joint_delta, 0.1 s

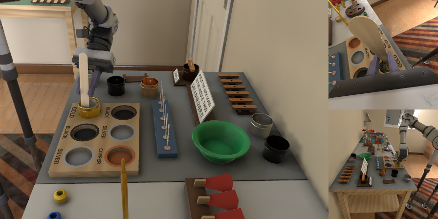R joints 56 113 -123 142 -96 104 5, 478 -166 97, -20 -77 -61, -97 25 1, 23. Torso joints 660. Base. Camera 647 -869 529, 6 82 -57, 100 -5 5

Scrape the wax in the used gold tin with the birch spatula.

R508500499489510500507477 B500500500
